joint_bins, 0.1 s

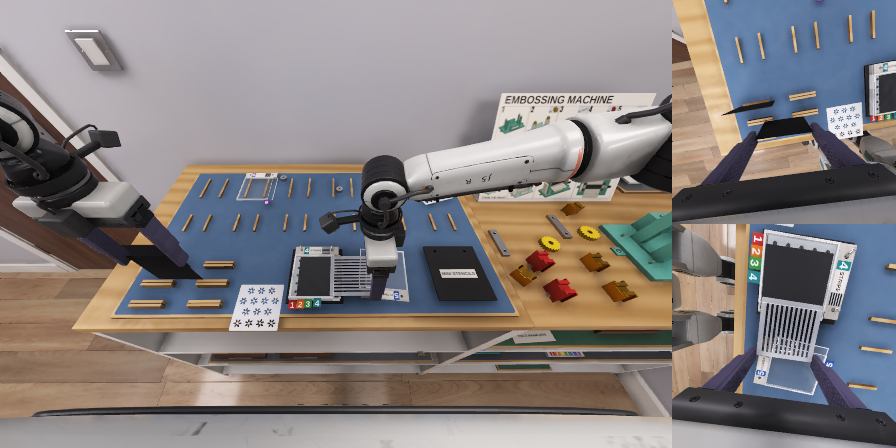R joints 98 23 -110 109 -89 75 -5, 389 -85 892, 0 -7 -100, 100 -1 0, 99. L joints 99 77 -93 120 -85 93 41, 369 346 989, 0 -2 -100, -3 -100 2, 99. Torso joints 389. Base. Head 0 50. Camera 147 0 1354, 64 0 -77, 0 -100 0

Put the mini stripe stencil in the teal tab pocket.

127 123 129 125 128 128 130 190 126 128 130 130 133 123 120 188 128 128 128 128 128 128
